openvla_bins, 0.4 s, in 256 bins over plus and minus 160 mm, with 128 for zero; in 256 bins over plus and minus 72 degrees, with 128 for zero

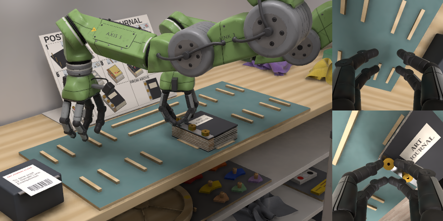R 33 25 1398, 2 92 38, 98 6 -18, 16, tips 18 -14 146, 18 18 146, -18 7 144, -18 -7 144. L -199 49 1245, 2 92 38, -48 35 -81, 32, tips 18 24 147, 18 -24 146, -18 -24 147, -18 24 146. Base. Camera 626, -2 -92 -38

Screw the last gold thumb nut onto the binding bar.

120 126 134 130 203 159 2 128 126 128 128 131 129 128 131 129 128 125 129 128 128 128 128 128 128 66 128 128 128 128 128 128 128 128 128 128 128 128 128 128 128
